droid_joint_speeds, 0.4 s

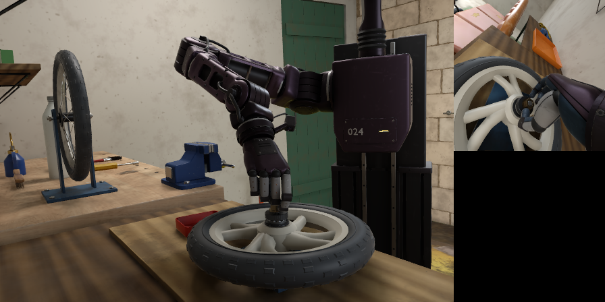R joints 117 43 -129 112 80 -32 35, 501 -92 106, -1 -1 -100, 76 65 -1, 14, tips 14 21 91, 14 58 92, 6 37 62, -8 33 54, -18 33 48. Torso joints 636. Base. Camera 1036 119 278, -87 -48 -12, -48 88 -6

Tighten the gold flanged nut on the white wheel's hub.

[-0.56, 0.08, 0.71, -0.60, 1.54, -0.59, -2.79, 0.82, 0.000, 0.000, 0.000, 0.000, 0.000, 0.000, 0.000, 0.000, 0.003, 0.000, 0.000, 0.000, 0.001, 0.000, 0.003, 0.000, 0.000, 0.000, 0.000]
